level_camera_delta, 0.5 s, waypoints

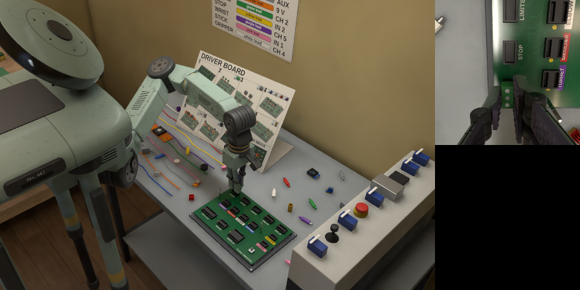R 58 930 942, 0 100 0, -75 0 -66, 12. Base. Camera 995, 0 63 77, 100 0 0

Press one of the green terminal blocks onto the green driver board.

R498502500500502500488 B500500500
